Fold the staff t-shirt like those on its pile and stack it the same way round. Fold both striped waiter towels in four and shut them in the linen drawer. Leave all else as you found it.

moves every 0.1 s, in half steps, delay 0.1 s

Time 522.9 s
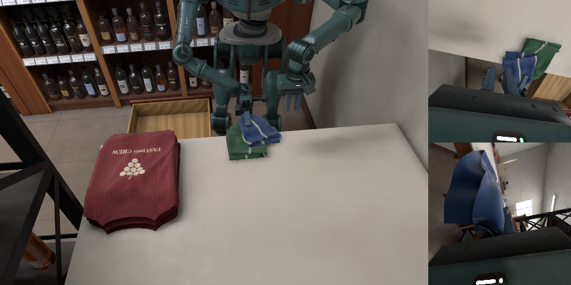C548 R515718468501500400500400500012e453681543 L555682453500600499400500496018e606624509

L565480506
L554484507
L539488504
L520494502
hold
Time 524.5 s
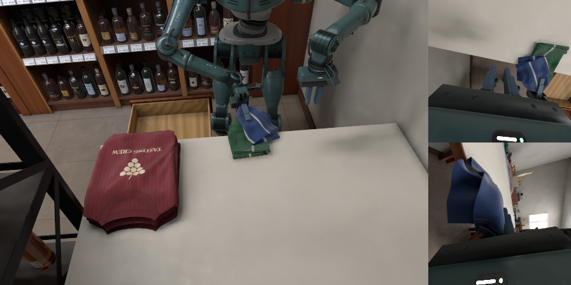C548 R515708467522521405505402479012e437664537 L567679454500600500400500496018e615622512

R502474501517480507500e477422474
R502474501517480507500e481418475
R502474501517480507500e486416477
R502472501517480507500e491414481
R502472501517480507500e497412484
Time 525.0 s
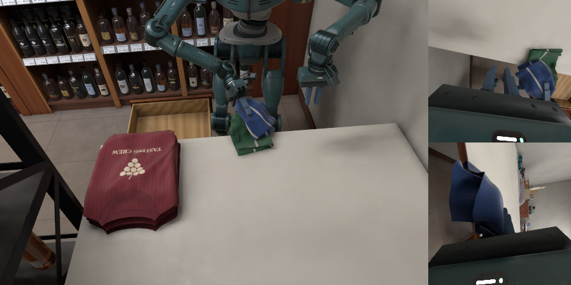C548 R516701467537537415516407467012e432642530 L567679454500600500400500496018e615623512

R502472501517480507500e502412488
R501472503515478507500e505410491 Le498496499
R501472504514478509500
R500474506513480511500e515416499
R502472507513480511500e528412498
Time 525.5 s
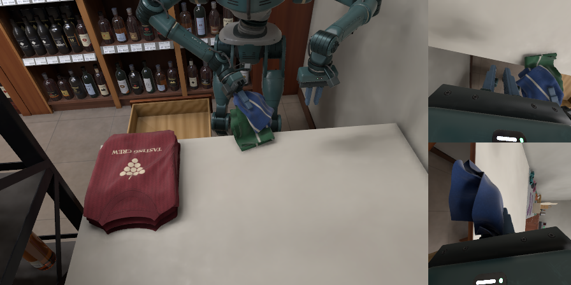C548 R517693467550551430530414459011e433618529 L567679454500600500400500496018e615622512

R501476509513480512500e531414501
R501476511513480512500e534420506 Le504508499
R501474511513480512500
R501474511513480512500
R501474511513480512500
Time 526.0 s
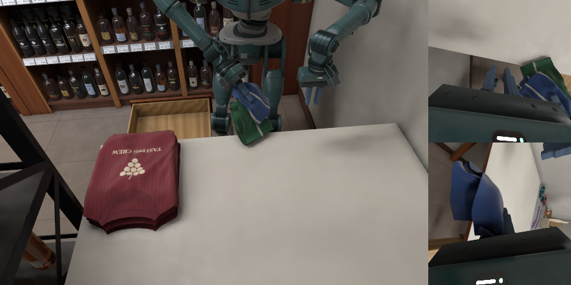C548 R517685470556565448548424457011e442598530 L567679454500600500400500496018e615623512

R500476513510480514500
R501478517510480514500
R503482522510480514500e527462513
R504486527510480516500e524468512
R503488530509480518500e520472510
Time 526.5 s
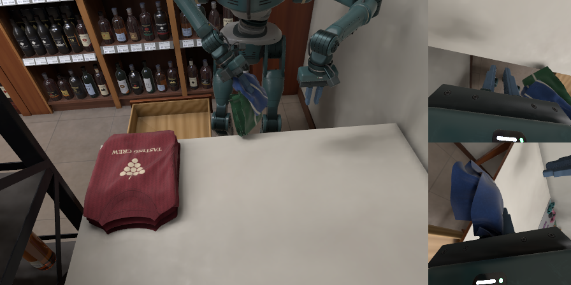C548 R518680475556575464564434460011e449587534 L567679454500600500400500496018e615623512

R505488531509480518500
R505486531508480515500
R503488530508480515500e510486509
R502490526507484513500e503492505
R501492517505488510500
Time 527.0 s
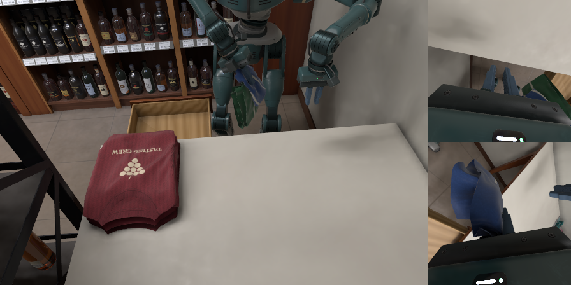C548 R519677483549585480579447469011e453582536 L567679454500600500400500496018e615623512

R501494509
hold
hold
hold
hold
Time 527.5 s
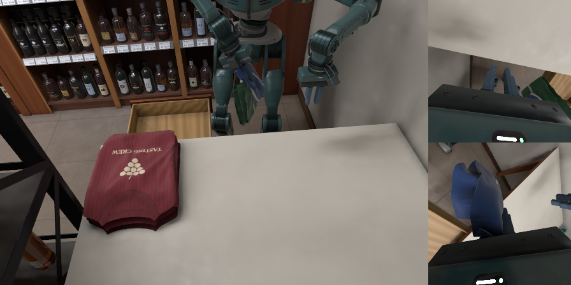C548 R519676484547587483582450471011e453581537 L567679454500600500400500496018e615622512

hold
hold
hold
hold
hold
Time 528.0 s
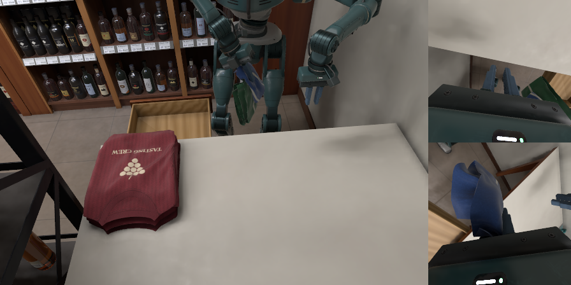C548 R519676484547587483582450471011e453581536 L567679454500600500400500496018e615622512

hold
hold
hold
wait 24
B500499500
B500496501
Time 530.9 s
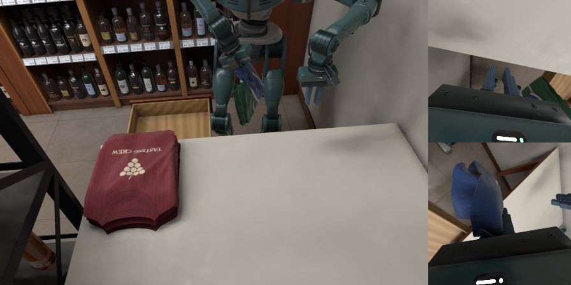C548 R519676484547587483582450471011e453581536 L567679454500600500400500496018e615622512

B500492502
B501488503
B501484503
B501480504
B501476505
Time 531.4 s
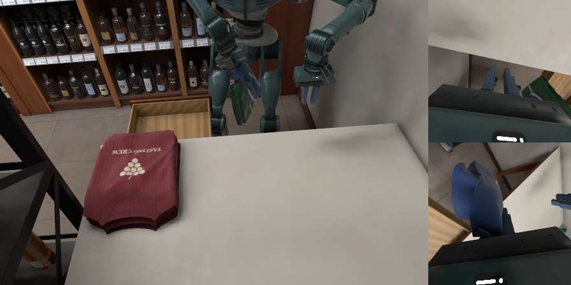C548 R515676485547587483582450472011e447581536 L563679455500600500400500495018e609622514

B502473506
B502471506
B502469506
B501466507
B502464508
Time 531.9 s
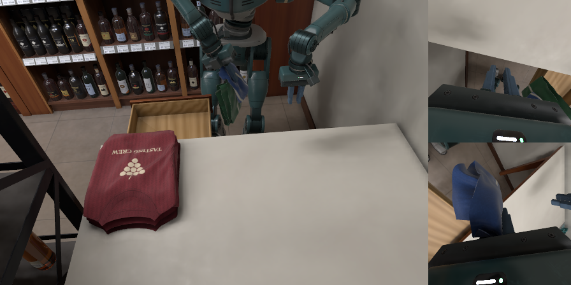C548 R500676486547587485583450474011e432581535 L549679457500600500400500493018e595622517

B502463508
B502463508
B502462508
B502462508
B502462508
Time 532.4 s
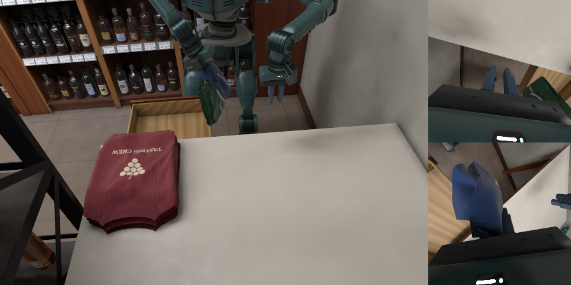C548 R485676486548587486583450476011e414581534 L534679459500600500401500490018e577622520

B502463508
B502464507
B502466507
B502468507
B502471506
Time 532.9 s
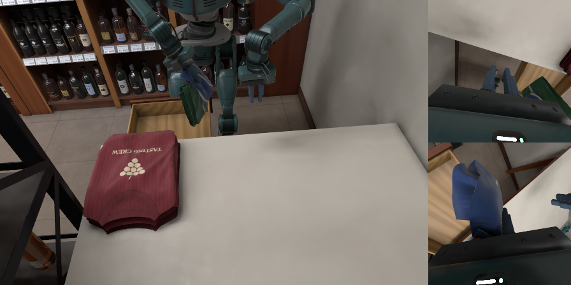C548 R467676486548587487584450479011e396581532 L517679461500600500401500487018e560622523

B501473505
B501476505
B501480505
B501483504
B501487502
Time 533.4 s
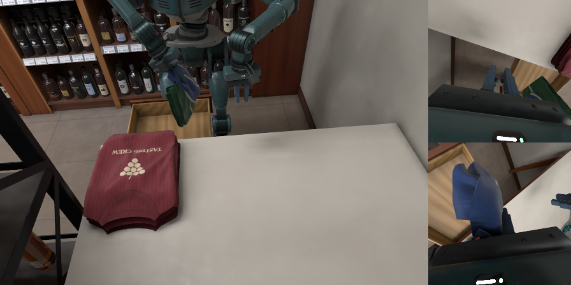C548 R457676486549587488584450480011e385581530 L508679461500600500401500485018e549622524

B501491502
B500495501
hold
hold
hold
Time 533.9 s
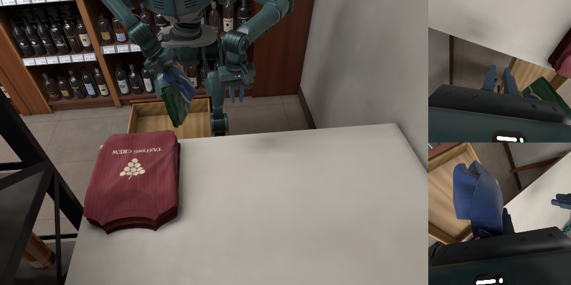C548 R455676486549587488584450480011e383581530 L506679461500600500401500485018e547622525

hold
hold
hold
hold
hold
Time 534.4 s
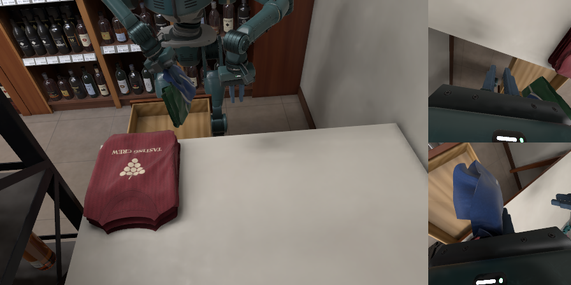C548 R455676486549587488584450480011e383581530 L506679461500600500401500485018e547622525

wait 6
R504508499
R509516499500502500500
R513524500500504500500
R515532499500504500500
R518536497500506500500
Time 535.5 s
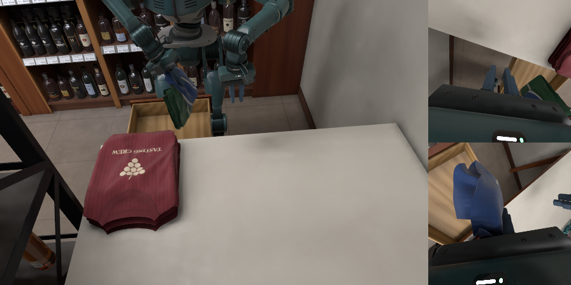C548 R457680486549587488584450479011e386584528 L506679461500600500401500485018e547622525

R520534498500506500500
R519534500500506500500
R517534499
R513536498499504502500
R511538497
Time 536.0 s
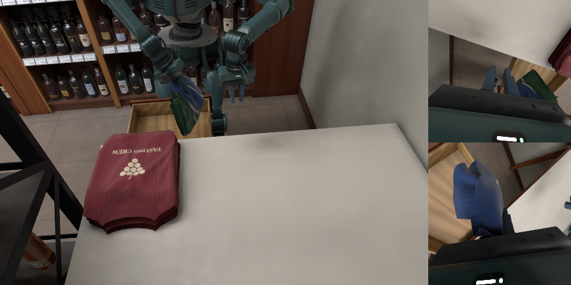C548 R462690485548586486583450475011e394589524 L506679461500600500401500485018e547622525

R507538498
R503538499
R503540499
R502540501
R497538501500500500500
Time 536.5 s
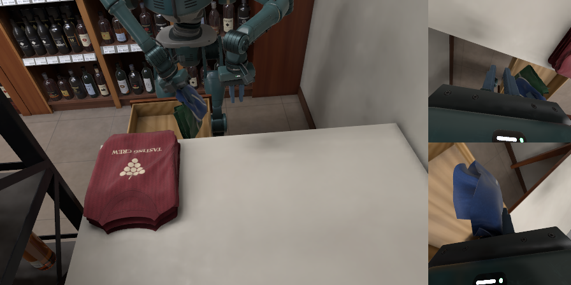C548 R464701485547587485583450474011e397596521 L506679461500600500401500485018e547622525

R491536501
R486536504499500497500e481532488
R484534505e475532488
R481532507e476528490
R479530506501500498500
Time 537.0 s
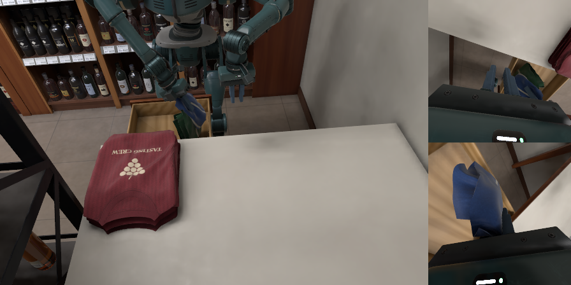C548 R460711486549586485582449474011e392605518 L506679461500600500401500485018e547622525

R475530507499500497500
R472528508499500497500e470524495
R474528509499500497500e466528495
R475526507499500497500e468528496
R473526506499500497500e467528498
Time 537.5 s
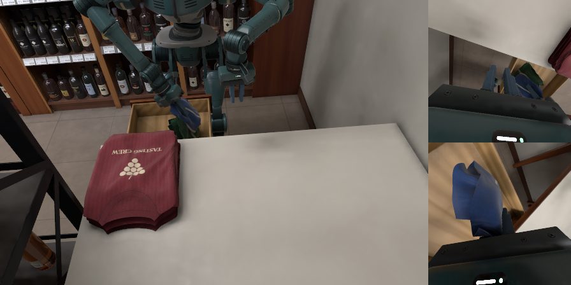C548 R454718488551584484580446474011e384612516 L506679461500600500401500485018e547622525

R472524508499500497500e465530499
R474522509499500497500e453538502
R477520505497500497500e441542507
R475520505497500495500e447542508
R475520507
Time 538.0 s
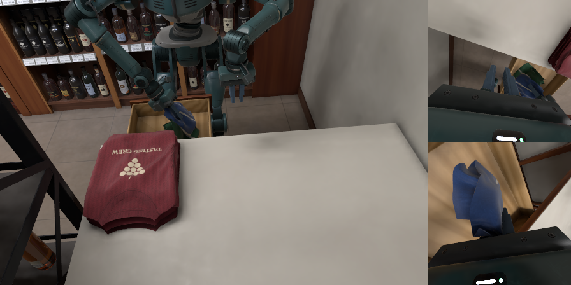C548 R447725490554583483579444475011e371622517 L506679461500600500401500485018e547622525

R474522509499498496500
R472524510497498495500
R470522509497500495500
R470522509498500493500
R474520509498500493500
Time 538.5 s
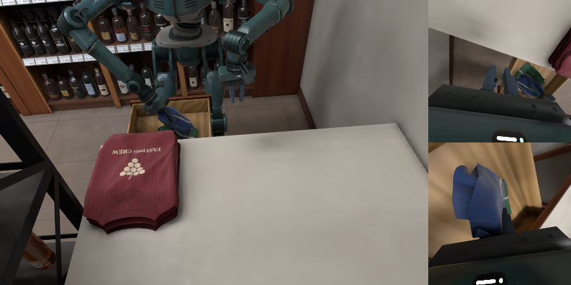C548 R438731493558579482575439476011e361630521 L506679461500600500401500485018e547622525

R479516506
R486510504499500497500
hold
hold
hold
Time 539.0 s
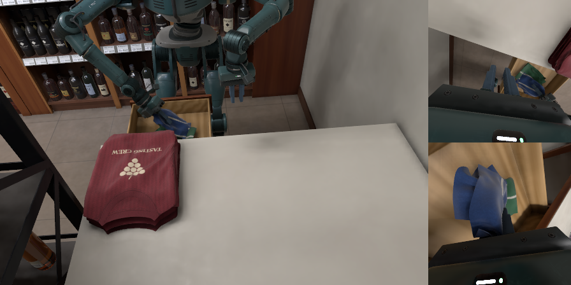C548 R435734494560578481574437476011e357634523 L506679461500600500401500485018e547622525

hold
hold
hold
R503498499
hold
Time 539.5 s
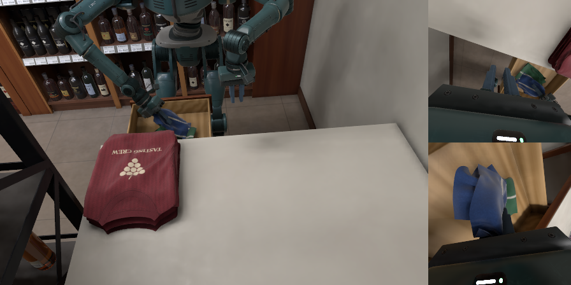C548 R435734494560578481574437476011e357633523 L506679461500600500401500485018e547622525

hold
hold
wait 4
R497504501499500497500
R497506501499500496500
R496510501498500493500
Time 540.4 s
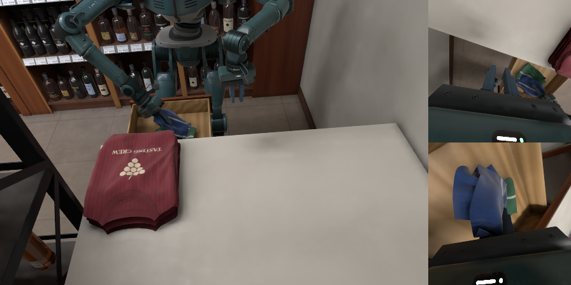C548 R435734494561577481573436477011e356635523 L506679461500600500401500485018e547622525

R495512503496500492500
R493516502496500492500
R496516501497500491500
R498516499497500491500
R500514500497500491500
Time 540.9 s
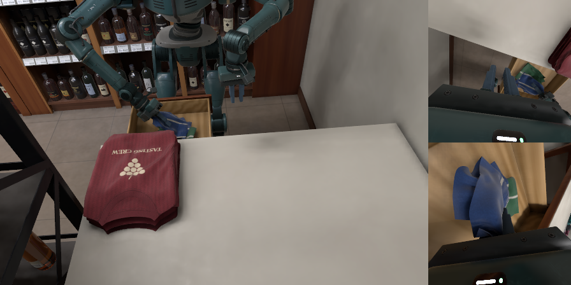C548 R434738494567571478568430479011e353641526 L506679461500600500401500485018e547622525

R500512500498500493500
R500510500499500496500
R502506501
hold
hold
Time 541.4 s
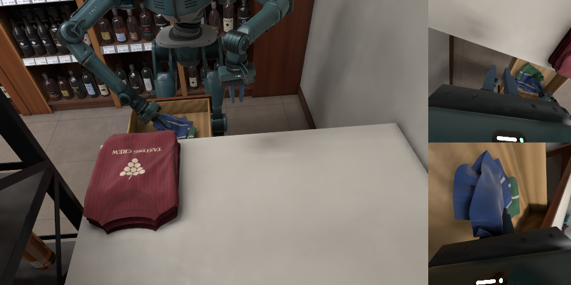C548 R434740494569568478565427479011e354643526 L506679461500600500401500485018e547622525

hold
hold
hold
R500500500498500499534
hold
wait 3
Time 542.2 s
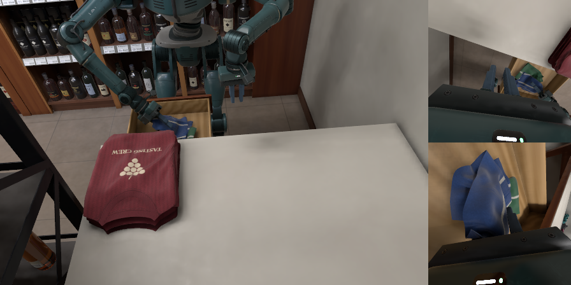C548 R434740494569568477565427480039e353644527 L506679461500600500401500485018e547622525

hold
hold
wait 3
R497498501503500503500
R493496502504500508500
R491492503505498512500
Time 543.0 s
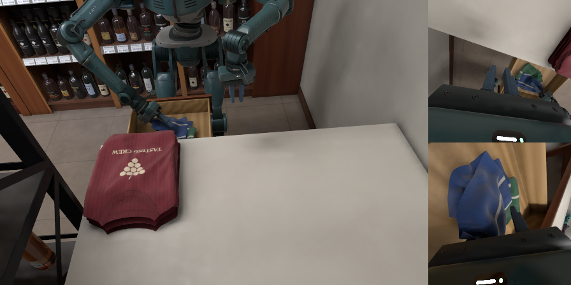C548 R433740495567571479568430478045e354642526 L506679461500600500401500485018e547622525

R486492504506498514500
R486490504505500516500
R484490505505500516500
R483486507507500517500
R482482505505500518500
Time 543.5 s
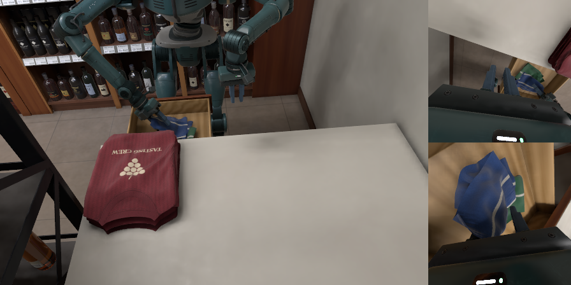C548 R429736496556581483578442475045e358631522 L506679461500600500401500485018e547622525

R480482504505502518500e508462494
R477482507505500516500e503466499 Le500500500
R480478510506498514500e492470504
R480476510506500514500e482476509
R481474507505500512500e479484512
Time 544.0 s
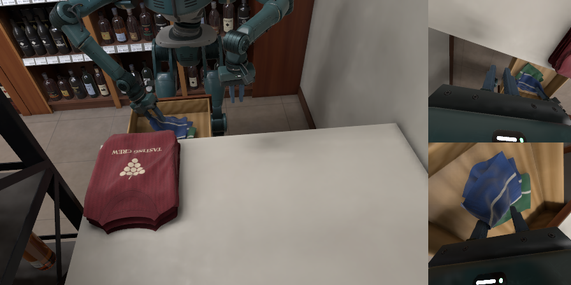C548 R424731497544589486584454473045e357622523 L506679461500600500401500485018e547622525

R481476509503500509500e472494516
R483472507503500509500e467492519
R484472505501500509500e469494518
R486472506502500507500e471496518
R488472505503500505500e471502520
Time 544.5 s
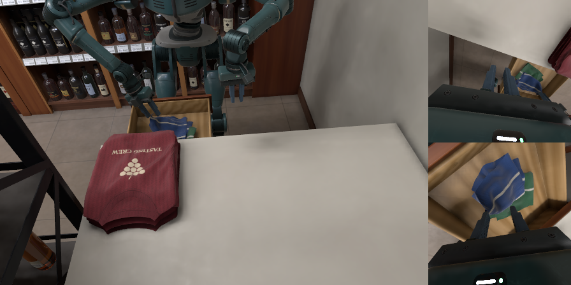C548 R419723499536593489588462472045e349621527 L506679461500600500401500485018e547622525

R491470503e471502520
R492468504501500503500e473502519
R493468502e475508519
R493470502501498503500e477508518
R493468502501498503500e477506518
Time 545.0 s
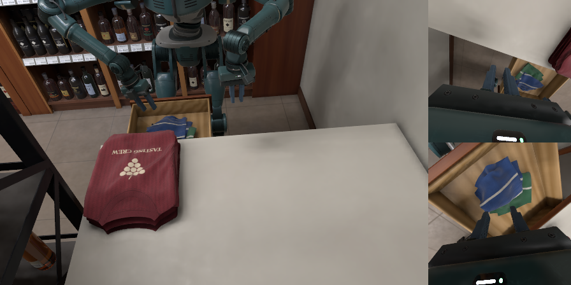C548 R417715500534594490589465472045e342622533 L506679461500600500401500485018e547622525

R495468503501500503500e480506517
R497470503
R500468500
R503466499
R504468499
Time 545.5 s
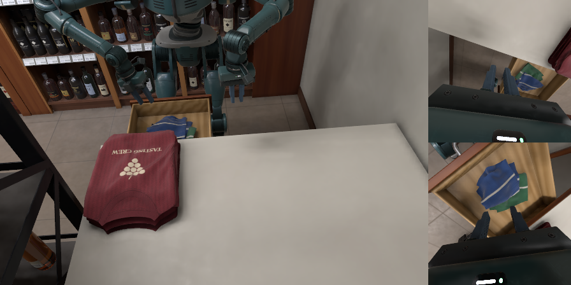C548 R416705500533594490589466471045e338621536 L506679461500600500401500485018e547622525

R503468499
R503470499
R503474499
R502482501
R502490501
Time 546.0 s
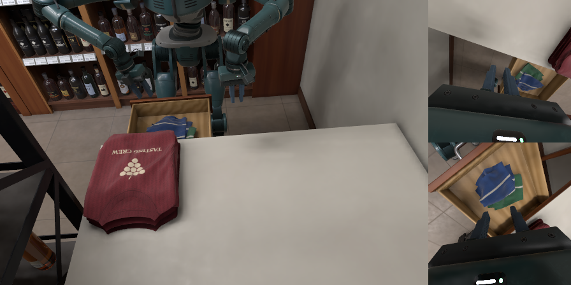C548 R417699500533594490589466471045e338618537 L506679461500600500401500485018e547622525

hold
hold
hold
R504516501501502503492
R508532501502504507500
R512552502503506511500
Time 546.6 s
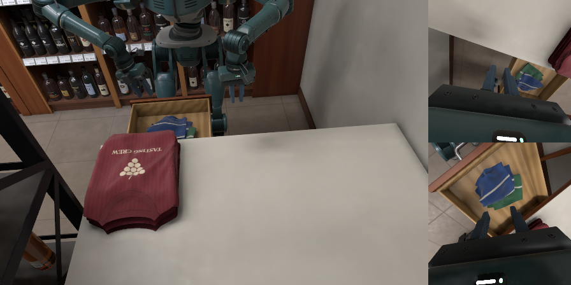C548 R417701500532594491590467470045e340618535 L506679461500600500401500485018e547622525

R515566505504506514500
R517570505503508516500e556520457
R517570505503508516492
R517570505504508514500
R515570507505508512492
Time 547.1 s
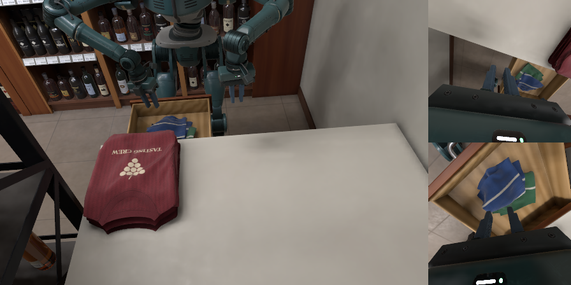C548 R422719501518598493591481463030e353625525 L506679461500600500401500485018e547623525

R515570507503506509500
R515568507502506507492
R511556506502506507500
R507540504
R505520504501502503500
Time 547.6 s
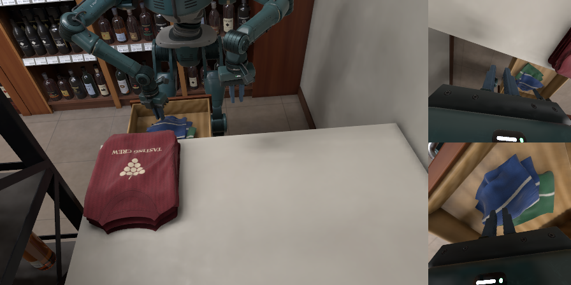C548 R426737503510599495590489457014e363636521 L506679461500600500401500485018e547623525

hold
R500500500
hold
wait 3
R500502500
R500506500
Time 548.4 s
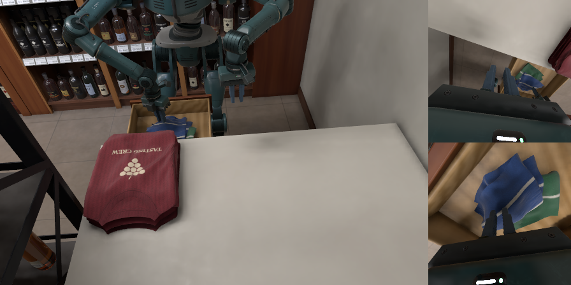C548 R426738503509599496590490457014e363636520 L506679461500600500401500485018e547623525

R500510500
R500510500
R500510500
R501510498e497512503
R503510499498500499497e494520506
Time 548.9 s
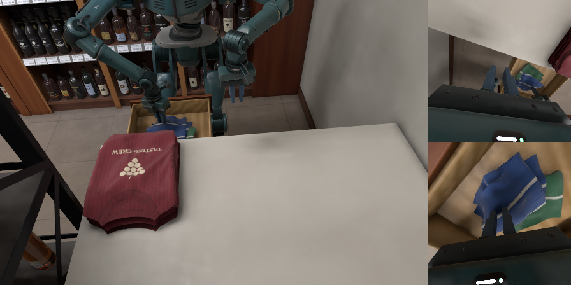C548 R426741503509599496590490457013e364639521 L506679461500600500401500485018e547623525

R500510500e494520506
R500510500500500500500
R500512500
R500510500
R500510500
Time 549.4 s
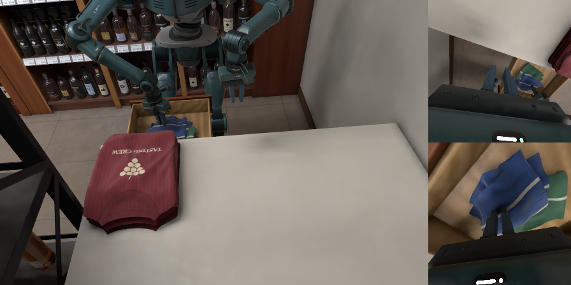C548 R426743503509599495590490457011e364642521 L506679461500600500401500485018e547622525

R500510500
R500512500
R500512500
R500512500
R500512500
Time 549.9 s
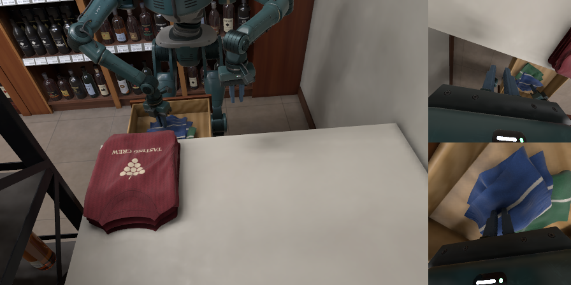C548 R426746503509599495590490457011e364644522 L506679461500600500401500485018e547622525

R500500500
hold
hold
hold
hold
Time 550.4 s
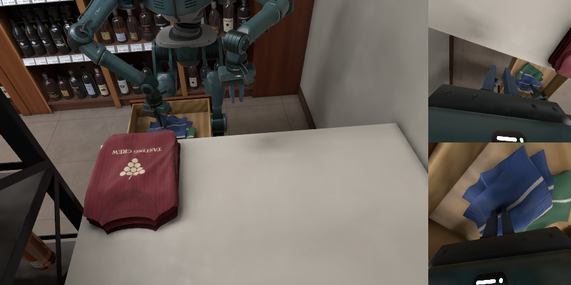C548 R426746503509599495590490457011e364644522 L506679461500600500401500485018e547622525

hold
R500498500
R500484500500502500500
R499466502500504500500
R501446503500506500500
R502430507501510498500
R503428518501516498500
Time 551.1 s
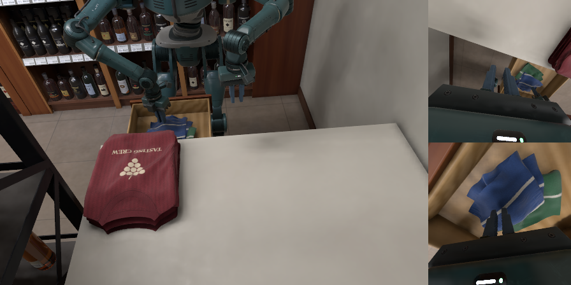C548 R426735504510599495587489453011e361638522 L506679461500600500401500485018e547622525

R505434531498520499500
R510440541498524499500
R511444550499528497500
R513452557497530497500
R512464561497530497500
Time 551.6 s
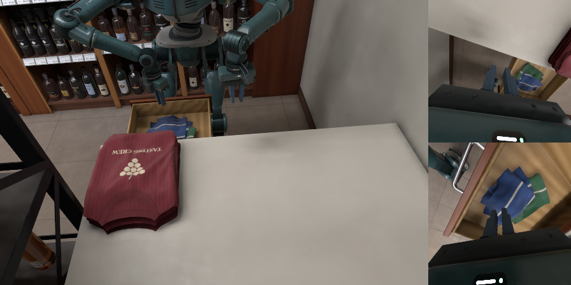C548 R429718516510599491574486434011e356631523 L506679461500600500401500485018e547622525

R515484566497526497500
R516504570495524496500e513522493
R514514574495522496500
R515516572495520496500
R514524567495520494500
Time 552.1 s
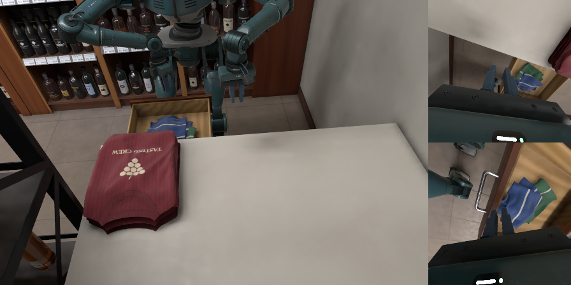C548 R433718535511598484557481420011e360638522 L506679461500600500401500485018e547622525

R513536557494520494500
R507554532491516495500
R505566506491510495500
R501560496493506496500
R499544496497504497500
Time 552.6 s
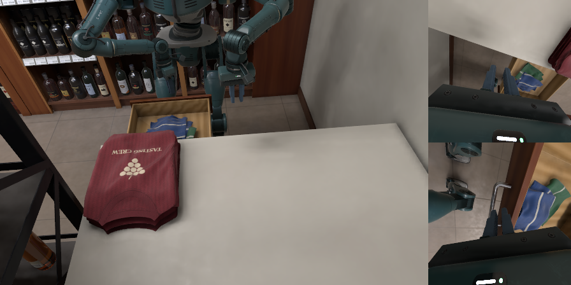C548 R435732542513596476545473415011e364654525 L506679461500600500401500485018e547622525

R499524496
R499508497498500499500
hold
hold
R501500492502498501500
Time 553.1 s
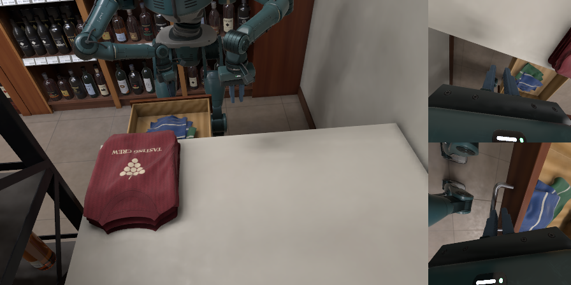C548 R435735542513596475545472415011e364656526 L506679461500600500401500485018e547622525

R502500482502496501500e502482492
R503498471500492500500
R503498465498490499500
R501500456496490499503
R503500444492490498500
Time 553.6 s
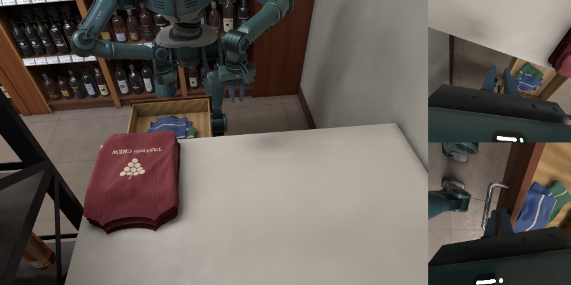C548 R435735536515596477551473418010e363651524 L506678462500600500401500485018e547622525

R504500442492490498500
R505500443493490496500
R505500443491492495500
R505500443489492494500
R506500441488492492500e492486499
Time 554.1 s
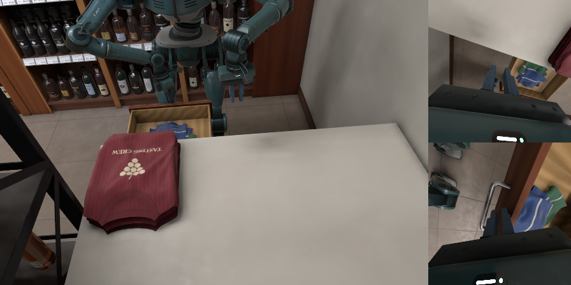C548 R435735525520595475557468424010e361646524 L505679462500600500401500485018e547622525

R506498441488492492500
R507498444488494492500
R507498444488494492500e482504509
R508498442488492490500e479512514
R508496442488492490500
